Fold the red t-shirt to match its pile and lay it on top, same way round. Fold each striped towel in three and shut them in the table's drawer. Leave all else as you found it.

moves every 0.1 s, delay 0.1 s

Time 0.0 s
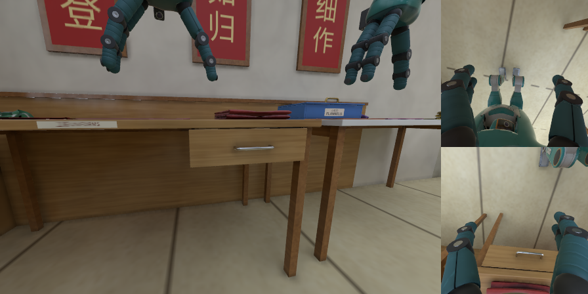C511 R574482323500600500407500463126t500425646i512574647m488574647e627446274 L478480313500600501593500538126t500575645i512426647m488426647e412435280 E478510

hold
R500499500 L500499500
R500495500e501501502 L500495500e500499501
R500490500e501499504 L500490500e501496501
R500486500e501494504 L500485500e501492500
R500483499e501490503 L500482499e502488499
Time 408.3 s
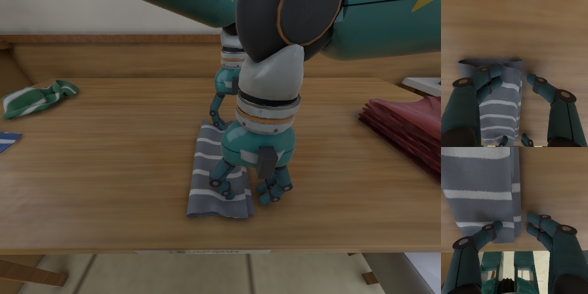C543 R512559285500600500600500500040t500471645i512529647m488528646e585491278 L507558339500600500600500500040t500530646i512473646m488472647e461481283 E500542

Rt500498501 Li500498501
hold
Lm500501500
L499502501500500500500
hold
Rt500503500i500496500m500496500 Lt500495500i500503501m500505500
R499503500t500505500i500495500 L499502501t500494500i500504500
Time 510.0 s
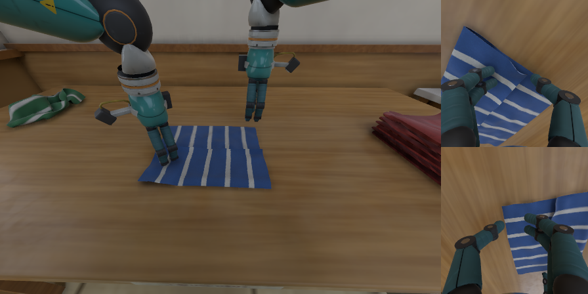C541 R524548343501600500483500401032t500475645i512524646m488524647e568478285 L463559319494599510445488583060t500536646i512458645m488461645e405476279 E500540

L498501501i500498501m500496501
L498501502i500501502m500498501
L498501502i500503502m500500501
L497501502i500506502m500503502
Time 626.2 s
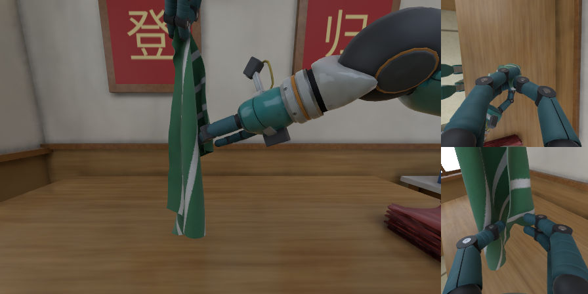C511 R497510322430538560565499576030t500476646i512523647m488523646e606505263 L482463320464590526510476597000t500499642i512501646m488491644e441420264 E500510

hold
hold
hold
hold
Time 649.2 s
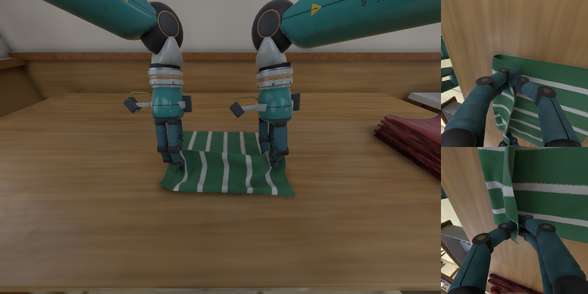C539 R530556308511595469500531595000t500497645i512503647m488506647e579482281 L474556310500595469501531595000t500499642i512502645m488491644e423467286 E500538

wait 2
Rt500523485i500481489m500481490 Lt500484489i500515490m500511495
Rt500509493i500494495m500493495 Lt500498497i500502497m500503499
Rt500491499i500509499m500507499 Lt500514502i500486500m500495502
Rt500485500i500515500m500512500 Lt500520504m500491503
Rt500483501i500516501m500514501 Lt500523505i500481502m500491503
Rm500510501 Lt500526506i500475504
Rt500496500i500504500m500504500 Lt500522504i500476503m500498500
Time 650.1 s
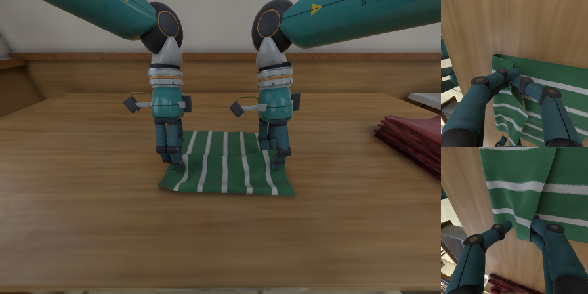C539 R530556308511595469500531595013t500484645i512515646m488515646e579482281 L474556310500595469501531595001t500508642i512496643m488484646e423467286 E500538

Lt500504501i500493502
Rt500501500i500499500m500499500 Lt500496500i500502501
Lt500493499i500506500
R500501500500501501500 L500501501
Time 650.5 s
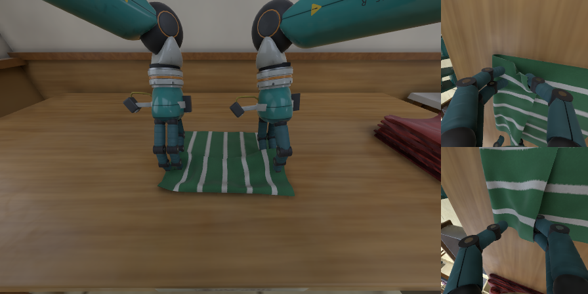C539 R530556308511595469500531595022t500480645i512519647m488519646e579482281 L474556310500595469501531595027t500524646i512478647m488482646e423467286 E500538

R500502500501501502500 L500502502502500500500
R501502501503501503500 L500502503504500501500t500499500
R501501502504501504500 L500500505505500501500
R500501503505501504500 L499500505506500500500
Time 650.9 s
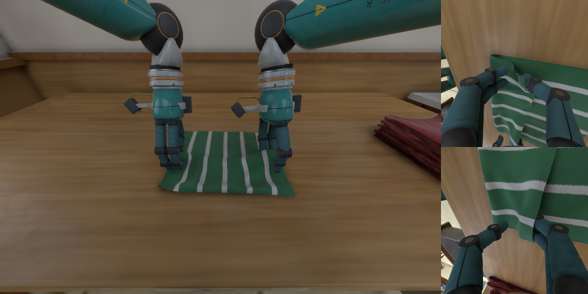C539 R530557308508595471501529596021t500480645i512518647m488518646e581482281 L474556311500596472500528596021t500520645i512481647m488482646e423467286 E500538

R501501504506501503500 L499501505507500500500
R500500505508501503500 L499501506508500500500
R500500507508501503500 L500500506509500500500
R501500507509501503500 L500500506509500500500
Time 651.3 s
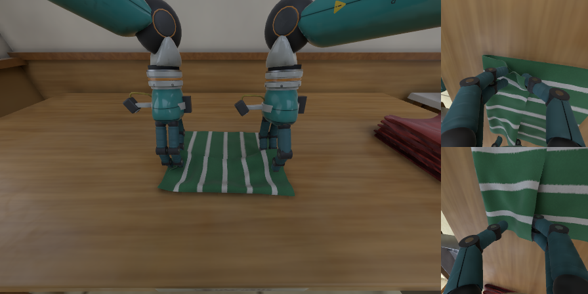C539 R530557310503598480501520598021t500480645i512518647m488518646e586482279 L474557314500598482500518598021t500520645i512482647m488482646e421464285 E500538

R501500507509501503500 L500500507509500500500
R501500508509500502500 L500500507509500500500
R500500508510500501500 L500500507509500500500
R500500508510500501500 L500500508509500500500
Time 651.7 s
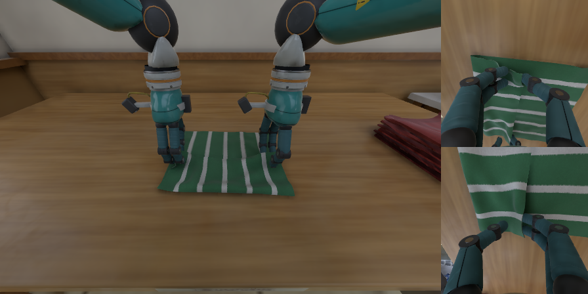C539 R530557314500600493501507600021t500480645i512518647m488518646e590481278 L474557317500600495500505600021t500520645i512482647m488482646e420461285 E500538

R500501508509500500500 L499500508509500500500
R501501508509500500500 L499500508509500500500
R500500508509500500500 L500500508508500500500e502492500
R500497508507500500500 L501497508506500500500
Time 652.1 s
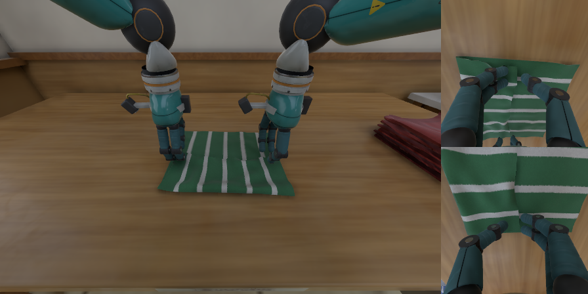C539 R530557318500600507501493600021t500480645i512518647m488518646e592481277 L474557321500600508500492600021t500520645i512482647m488482646e419459285 E500538

R500493509505500500500 L501493508505500500500
R500490509504500500500 L500490508
R500489508 L499489507502500500500
R500491506501500500500 L500491505
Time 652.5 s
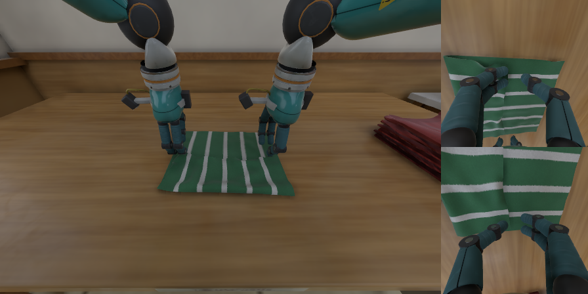C539 R530555322500599516501484599021t500480645i512518647m488518646e593479277 L474554324500599516500484599021t500520645i512482647m488482646e420456284 E500538

R500495503 L500495503
hold
hold
hold
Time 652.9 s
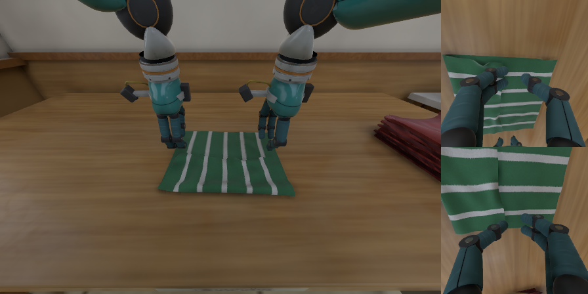C539 R530552323500599517501483599021t500480645i512518647m488518646e593478277 L474552326500599517500483599021t500520645i512482647m488482646e419455284 E500538

hold
hold
R500501500
hold
R500501499
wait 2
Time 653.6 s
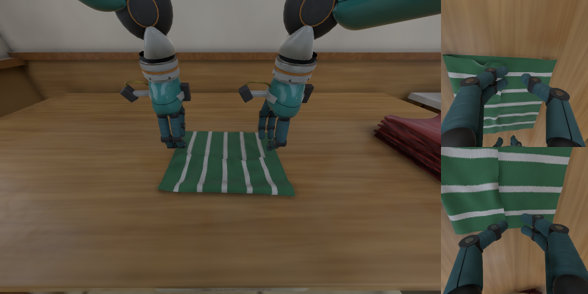C539 R530552323500599517501483599021t500480645i512518647m488518646e593478277 L474552326500599517500483599021t500520645i512482647m488482646e419455284 E500538

R500500502t500495500i500505500m500505500 L500499501500506501500t500504500i500496500m500495500
R500499504i500506500m500506500 L500498503500513502500t500506500i500494500m500494500
R500498505i500505500 L500498504500516502500t500505500i500495500
R500499505 L499498504500516502500
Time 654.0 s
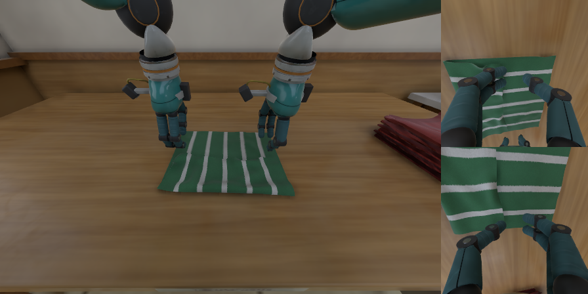C539 R531552324500599517501483599029t500476645i512522647m488522646e592478277 L474551327500599517513483598029t500524645i512478647m488478646e419455284 E500538

R500499505499500500500 L499498504499516503500
R500499505 L500498504499516503500
R500499505 L500498504499516502500
R500499504499500500500 L500498504500516502500
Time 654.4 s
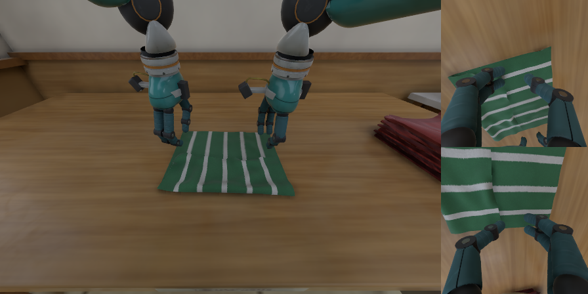C539 R531552326500599516501484599031t500475645i512524647m488524646e591478278 L474550329500599516536485592032t500525645i512476647m488476646e419455284 E500538

R500499505 L500498504500517503500
R500499505 L500498504500517503500
R500499505499500500500 L500499505499517502500
R500499505 L500499505499517502500
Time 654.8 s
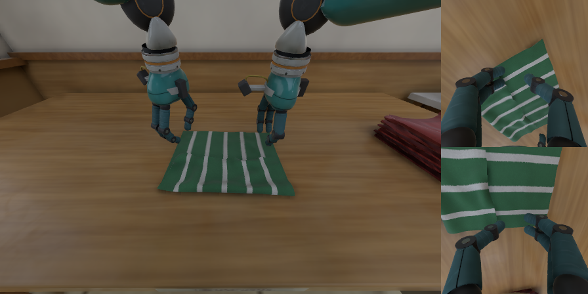C539 R531551328500599515501485599031t500475645i512524647m488524646e590478278 L474549330500599515559488580032t500525645i512476647m488476646e420456284 E500538

R500500505 L500499504499517503500
R500500505499500500500 L500498505499518502500
R500499506 L500499505499518502500
R500499506499500500500 L500499505499518502500
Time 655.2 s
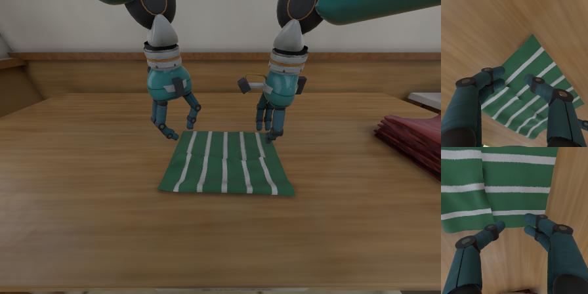C539 R531551330500599513501487599031t500475645i512524647m488524646e589478279 L474549332500599513578491562032t500525645i512476647m488476646e420457285 E500538

R500499506498500500500 L501499505499518502500
R501500506 L501499506499519502500
R500500506499500500500 L501499506499519502500
R500499505499500500500 L501499505499519502500e505500501
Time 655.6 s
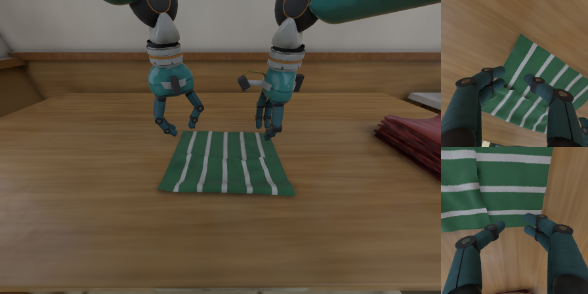C539 R531551333500599511501489599031t500475645i512524647m488524646e587478280 L474548335500599511592495538032t500525645i512476647m488476646e421459285 E500538

R500499506499500500500 L501499505499519502500
R500500506499500500500 L501499506499519502500
R500500506499500500500 L500500506499519502500
R500500506499500500500 L500500505499518502500
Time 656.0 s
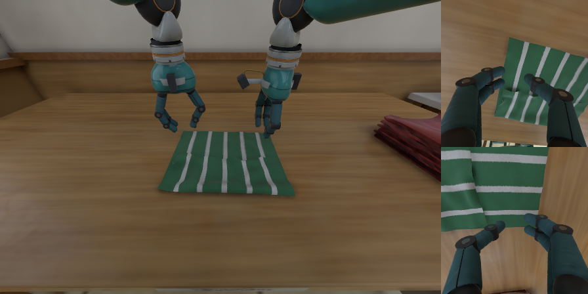C539 R531551335500600509501491600031t500475645i512524647m488524646e585478280 L475548337500600510599499511032t500525645i512476647m488476646e423460286 E500538

R500500506499501500500 L501500505499519501500
R500501505498501500500 L501501505499519501500
R500501505 L500501506499519501500
R500501506499501500500 L500501506499519501500
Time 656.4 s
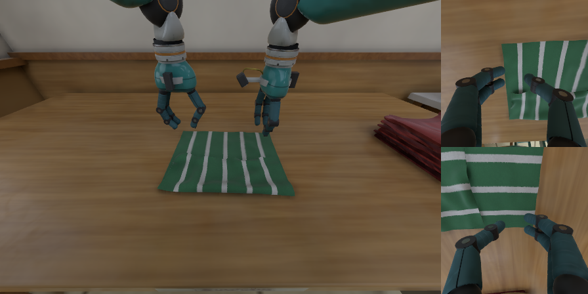C539 R531551337500600507502493600031t500475645i512524647m488524646e582478281 L475548339500600508598501483032t500525645i512476647m488476646e425462286 E500538

R500501506499501500500 L501501505499519501500
R500501506499501500500 L501502505499519501500
R500501505499501500500 L501502505499519501500
R500501505499501500500 L501502505499519501500
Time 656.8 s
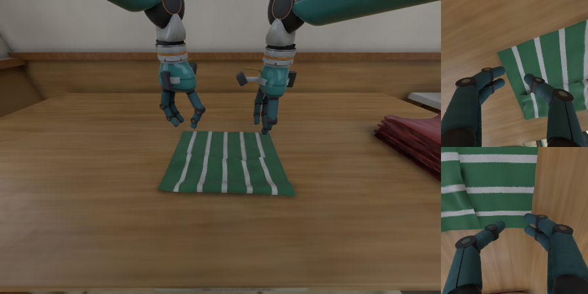C539 R531551340500600505503495600031t500475645i512524647m488524646e579479282 L475549341500600506590502456032t500525645i512476647m488476646e427464286 E500538

R500501506499501500500 L501502505499518501500
R500502506499500500500 L500503505499518501500
R500502505499500500500 L500503506499518501500
R500502505 L501502505500518501500
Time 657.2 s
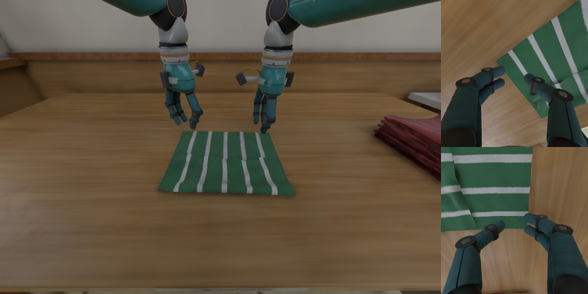C539 R531552342500600503504497600031t500475645i512524647m488524646e576479283 L475550344500600504574503433032t500525645i512476647m488476646e430467287 E500538

R500502505 L501502505500518501500
R500502504499500500500 L501503505499518500500
R500502504 L501504505499517500500
R500502505 L500504505500517500500
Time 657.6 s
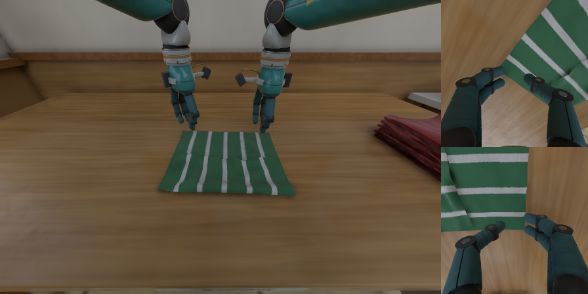C539 R531553344500600502504498600031t500475645i512524647m488524646e574480283 L476551346500600503553502415032t500525645i512476647m488476646e433470287 E500538

R500502505 L501503505500517500500
R500503505 L501504505499517500500
R500503504499500500500 L501504505499517500500
R501503504 L501505505500516500500
